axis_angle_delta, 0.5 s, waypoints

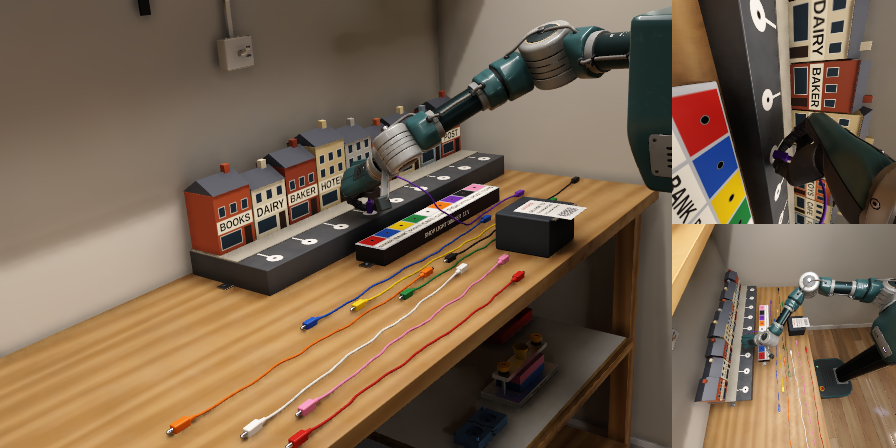R 729 -145 68, 23 -65 -72, 94 35 -2, 4, tips 15 35 123, 15 62 126, 7 45 63, -10 43 55, -22 42 50. Base. Camera -221 1047 550, 62 -71 -32, -77 -64 -8

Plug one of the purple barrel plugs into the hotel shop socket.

position: -0.2 0.4 0.7; gripper: 1.4; thumb: 0.0 -0.8 0.1; index: 0.0 0.5 -0.1; middle: -0.1 0.0 0.8; ring: 0.0 -0.3 0.9; little: 0.1 -0.2 0.9
base: 0.0 0.0 0.0
